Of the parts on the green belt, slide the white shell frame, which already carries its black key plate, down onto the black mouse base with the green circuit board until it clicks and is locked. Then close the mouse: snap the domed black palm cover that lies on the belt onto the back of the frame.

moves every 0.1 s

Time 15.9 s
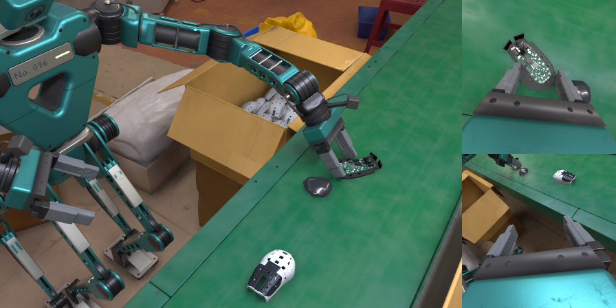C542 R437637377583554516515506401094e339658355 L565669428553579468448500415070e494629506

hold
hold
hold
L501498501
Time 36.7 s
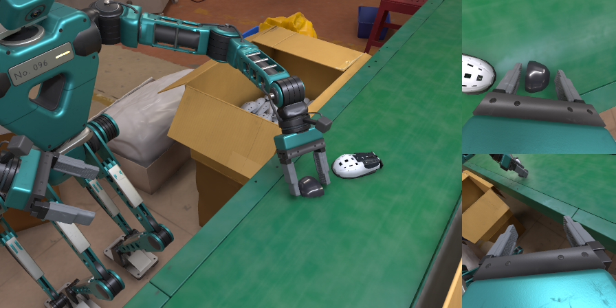C542 R437637377583554516515506401094e339658355 L542668410525582448410500457068e494628503

L500487500
L500475500500497500508
L501479501500491500500
L502492501501485501500
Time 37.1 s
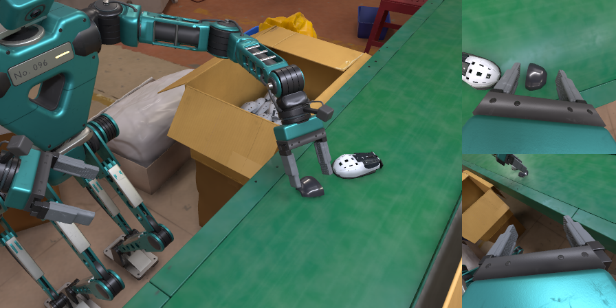C542 R437637377583554516515506401094e339658355 L542661410528582450413500451076e494625503

L503497501501483501500
L502497501501482500500
L501497502501481500500
L501496501500481500500
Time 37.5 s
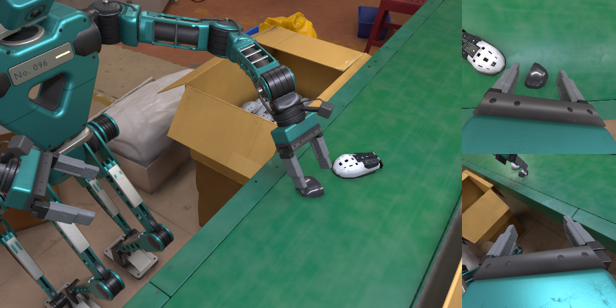C542 R437637377583554516515506401094e339658355 L543660411540583461430501429076e494623500

L502496502500481501500
L501497502501481501500
L501497501501481500500
L500497501500481500500
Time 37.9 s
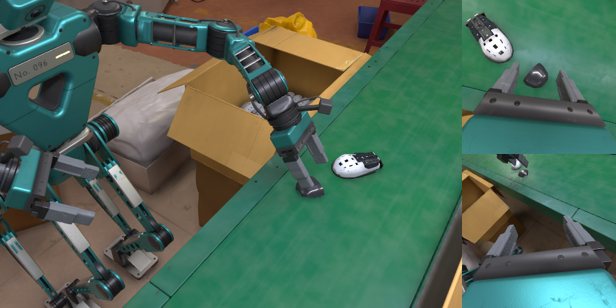C542 R437637377583554516515506401094e339658355 L543658411548583473450501413076e494621495

L500497502500481501500
L500497502500481501500
L499497501501482501500
L499498501501482501500
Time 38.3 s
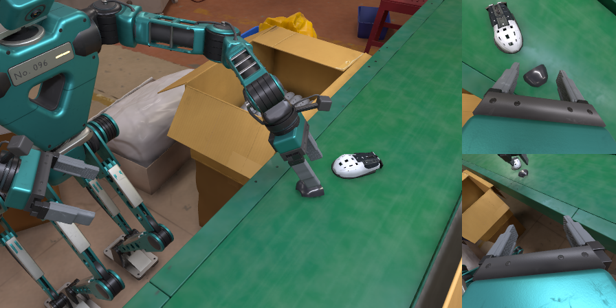C542 R437637377583554516515506401094e339658355 L544657412553584488478500402076e492620487

L499498501500481500500
L498498501500481500500
L498498500500481500500
L498499500500481501500
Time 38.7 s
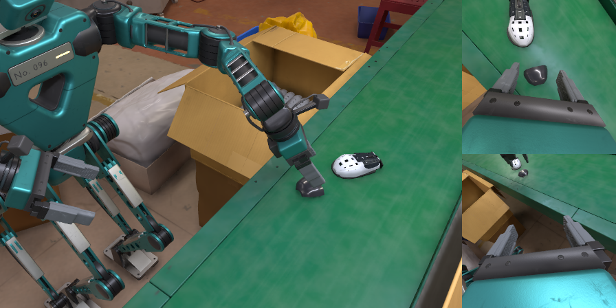C542 R437637377583554516515506401094e339658355 L543656412554584504507500400076e490618478

L497500500500482501500
L497500499500482500500
L497500499500483500500
L497500500500485501500
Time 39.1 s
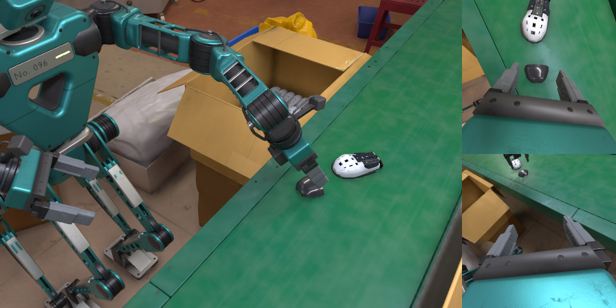C542 R437637377583554516515506401094e339658355 L541656412549585520538500407076e484616468

L499500500500491500500
hold
L500500500500500500500
hold
L501502501
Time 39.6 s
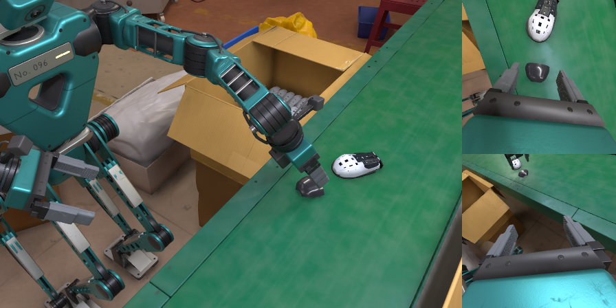C542 R437637377583554516515506401094e339658355 L541656412547585524545500411076e482616464

L506510503
L510520505
L509523505
L506521503
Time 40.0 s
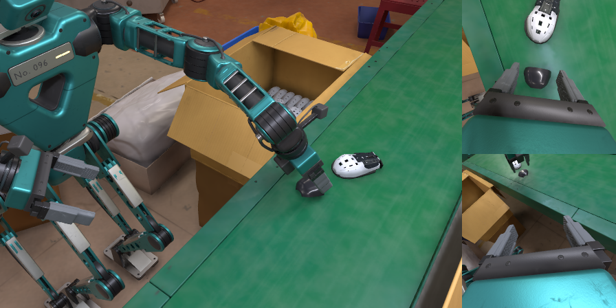C542 R437637377583554516515506401094e339658355 L544663414547585524545501411076e482619465

L503517501499500500500
L500513500
L500507501
hold
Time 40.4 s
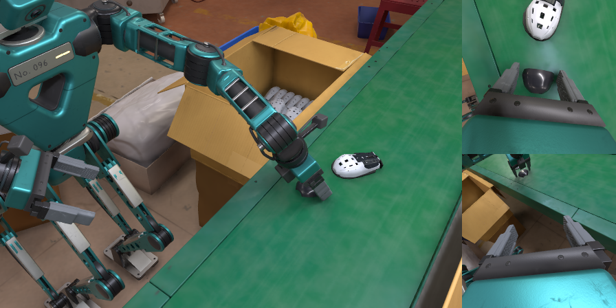C542 R437637377583554516515506401094e339658355 L545669414547585524545500411076e482622465

hold
L500500499500500500497
hold
hold
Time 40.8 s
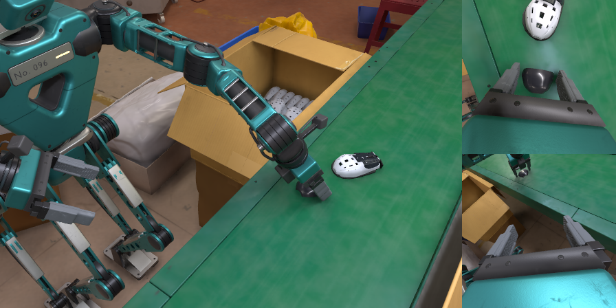C542 R437637377583554516515506401094e339658355 L545669414547585524545500411073e482622465

L500500500500500500497
hold
L500500500500500500497
hold
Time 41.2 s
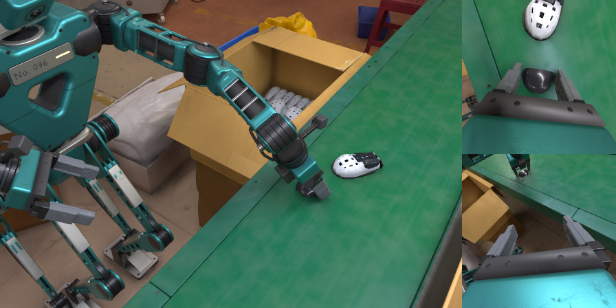C542 R437637377583554516515506401094e339658355 L545669414547585524545500411069e482622465

L500500500500500500497
hold
hold
L500500500500500500497
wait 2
L500500500500500500497
hold
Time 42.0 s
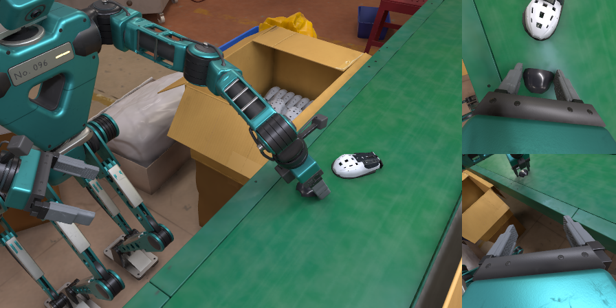C542 R437637377583554516515506401094e339658355 L545669414547585524545500411064e482622465

hold
L501489501500500499500
L503478502501501498497
L510471506502504496500
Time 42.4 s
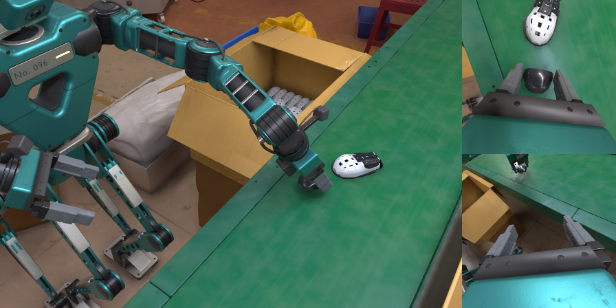C542 R437637377583554516515506401094e339658355 L546662415549584524544500410063e483619466

L518472512503505495500
L528480518503505494500
L532491521503506494500
L532498521502505494500
